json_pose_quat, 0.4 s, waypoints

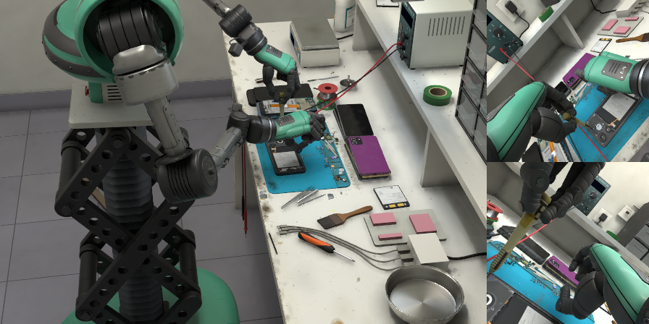R 428 51 816, 61 12 -79, 77 16 62, 16, tips 17 25 106, 17 68 107, 6 44 74, -10 41 66, -21 39 60. L 358 141 892, 5 -3 -100, -95 31 -6, 5, tips 15 -36 124, 24 -55 125, 6 -57 125, -10 -43 56, -22 -42 51. Base. Camera 75 -1509 1888, 9 81 -58, 99 -12 -1
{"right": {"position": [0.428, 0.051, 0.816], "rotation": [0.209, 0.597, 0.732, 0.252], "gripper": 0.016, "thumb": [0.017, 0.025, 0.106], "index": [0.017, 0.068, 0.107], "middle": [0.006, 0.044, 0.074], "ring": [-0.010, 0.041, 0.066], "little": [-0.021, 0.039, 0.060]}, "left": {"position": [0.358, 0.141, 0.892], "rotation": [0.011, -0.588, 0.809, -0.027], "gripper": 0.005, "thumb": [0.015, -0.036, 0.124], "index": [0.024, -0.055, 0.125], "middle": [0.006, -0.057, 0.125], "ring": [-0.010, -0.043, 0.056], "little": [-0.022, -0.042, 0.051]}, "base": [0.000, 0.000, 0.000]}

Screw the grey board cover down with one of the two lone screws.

{"right": {"position": [0.428, 0.050, 0.816], "thumb": [0.017, 0.025, 0.107], "index": [0.017, 0.068, 0.108], "middle": [0.006, 0.044, 0.073]}, "left": {"position": [0.359, 0.143, 0.891], "rotation": [-0.007, -0.244, 0.969, -0.031], "gripper": 0.000, "thumb": [0.017, -0.045, 0.121], "index": [0.022, -0.049, 0.123], "middle": [0.006, -0.053, 0.123], "ring": [-0.010, -0.042, 0.057], "little": [-0.021, -0.042, 0.051]}}
